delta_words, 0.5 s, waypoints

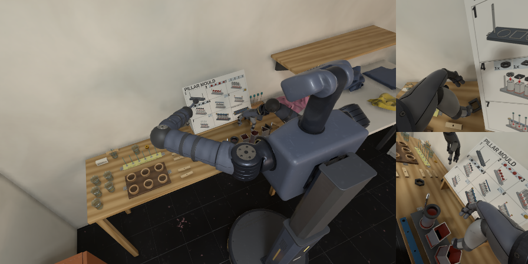R 213 919 903, -11 99 -3, -80 -7 59, 59, tips 15 10 124, 24 84 125, 6 84 125, -10 40 62, -22 40 57. L -165 915 964, 14 96 23, 77 4 -64, 58, tips 15 -10 124, 24 -83 126, 6 -83 125, -10 -40 66, -21 -39 60. Base. Camera 1097, -6 72 69, 100 8 0

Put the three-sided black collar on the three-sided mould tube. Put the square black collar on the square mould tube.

R right 110 down 10 away 88 cw 29 tipright 4 open 1t500500500i500500500m500500500r500500503l500500502 L left 8 down 111 away 8 ccw 1 close 1t500500500i500500500m500500500r500500500l500500500 B500500500
